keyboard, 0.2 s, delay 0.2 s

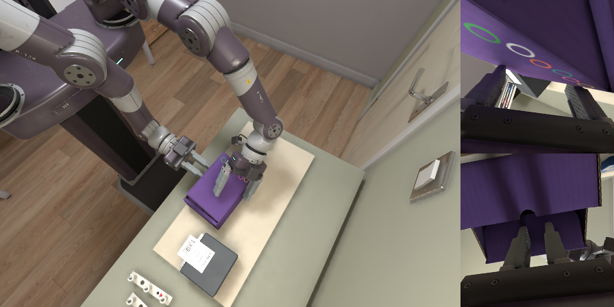R -92 662 268, 80 28 -53, 56 1 83, 26. L -11 667 203, -43 66 -62, 83 56 1, 93. Base. Camera 777, -2 89 45, 100 3 0

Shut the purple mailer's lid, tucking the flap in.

R> a5 f2 w3 i4 j6 L> f3 s1 e1 l1 x1
